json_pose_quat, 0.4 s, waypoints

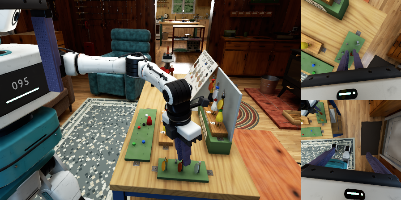R 359 -169 1199, 0 0 -100, 0 -100 0, 128. L 574 151 865, 13 13 -98, 73 -68 0, 18. Base. Camera 606 -350 1318, -26 86 -43, 96 29 0
{"right": {"position": [0.359, -0.169, 1.199], "rotation": [0.001, -1.000, 0.000, -0.001], "gripper": 0.128}, "left": {"position": [0.574, 0.151, 0.865], "rotation": [0.035, -0.912, -0.399, -0.087], "gripper": 0.018}, "base": [0.000, 0.000, 0.000]}

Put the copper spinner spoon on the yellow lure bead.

{"left": {"position": [0.574, 0.151, 0.867], "gripper": 0.000}, "base": [-0.001, 0.000, 0.000]}
